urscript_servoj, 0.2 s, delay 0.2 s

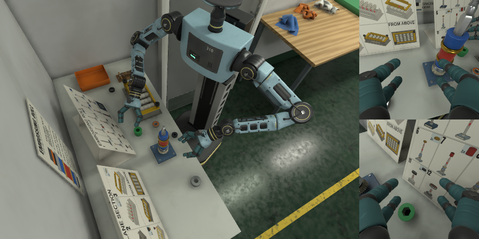R joints 11 48 -41 117 17 -39 122, 517 -137 886, 74 38 -56, 46 -89 0, 70, tips 19 -43 131, 19 43 131, -19 43 131, -19 -43 131. L joints 2 79 -35 132 23 -22 133, 455 191 938, 69 -48 -54, -56 -83 1, 64, tips 19 41 131, 19 -40 131, -19 -40 131, -19 40 131. Torso joints 730. Base. Camera 872 422 1893, -46 -31 -83, -64 76 7
servoj([0.1971, 0.8429, -0.7111, 2.0419, 0.2953, -0.6725, 2.1279]) # right
rq_move(96) # right
set_thumb([0.019, -0.043, 0.131]) # right
set_index([0.019, 0.043, 0.131]) # right
set_middle([-0.019, 0.043, 0.131]) # right
set_ring([-0.019, -0.043, 0.131]) # right
servoj([0.0367, 1.3862, -0.6032, 2.3078, 0.4012, -0.3833, 2.3271]) # left
rq_move(108) # left
set_thumb([0.019, 0.041, 0.131]) # left
set_index([0.019, -0.040, 0.131]) # left
set_middle([-0.019, -0.040, 0.131]) # left
set_ring([-0.019, 0.040, 0.131]) # left
set_torso([0.730])
set_base([0.000, 0.000, 0.0000])

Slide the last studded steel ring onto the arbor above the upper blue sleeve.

servoj([0.1954, 0.8407, -0.7115, 2.0391, 0.2914, -0.6710, 2.1284]) # right
rq_move(95) # right
set_thumb([0.019, -0.044, 0.131]) # right
set_middle([-0.019, 0.042, 0.131]) # right
servoj([-0.2438, 1.2673, -0.3877, 2.2435, 0.0490, -0.5821, 2.6827]) # left
rq_move(107) # left
set_thumb([0.019, 0.040, 0.131]) # left
set_ring([-0.019, 0.041, 0.131]) # left
set_torso([0.731])
set_base([0.000, 0.000, 0.0002])
